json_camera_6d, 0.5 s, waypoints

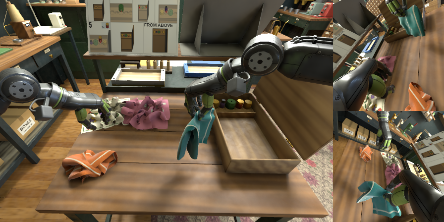R 85 12 456, -2 76 65, -86 -34 38, 0, tips 14 35 124, 19 50 125, 8 49 126, -13 47 121, -28 49 110. L -222 42 508, 6 72 69, -77 47 -42, 26, tips 16 -26 124, 21 -67 126, 4 -67 125, -13 -68 122, -28 -70 109. Base. Head 0 40. Camera 539, 1 -76 -65
{"right": {"position": [0.085, 0.012, 0.456], "rotation": [-0.512, 0.550, -0.660, -0.859, -0.342, 0.381], "gripper": 0.000, "thumb": [0.014, 0.035, 0.124], "index": [0.019, 0.050, 0.125], "middle": [0.008, 0.049, 0.126], "ring": [-0.013, 0.047, 0.121], "little": [-0.028, 0.049, 0.110]}, "left": {"position": [-0.222, 0.042, 0.508], "rotation": [0.632, 0.512, -0.582, -0.773, 0.473, -0.423], "gripper": 0.026, "thumb": [0.016, -0.026, 0.124], "index": [0.021, -0.067, 0.126], "middle": [0.004, -0.067, 0.125], "ring": [-0.013, -0.068, 0.122], "little": [-0.028, -0.070, 0.109]}, "base": [0.000, 0.000, 0.000], "head": [-0.001, 0.699]}

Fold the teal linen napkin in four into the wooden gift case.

{"right": {"position": [0.148, -0.011, 0.442], "rotation": [-0.762, 0.411, -0.501, -0.648, -0.502, 0.573], "gripper": 0.000, "thumb": [0.019, 0.067, 0.110], "index": [0.020, 0.032, 0.118], "middle": [0.005, 0.039, 0.121], "ring": [-0.013, 0.048, 0.121], "little": [-0.028, 0.049, 0.110]}, "left": {"position": [-0.223, 0.042, 0.508], "rotation": [0.624, 0.518, -0.585, -0.780, 0.466, -0.418], "gripper": 0.027, "thumb": [0.016, -0.026, 0.124], "index": [0.021, -0.068, 0.126], "middle": [0.004, -0.067, 0.126], "ring": [-0.013, -0.068, 0.122], "little": [-0.028, -0.069, 0.109]}, "base": [0.000, 0.000, 0.000], "head": [-0.001, 0.700]}
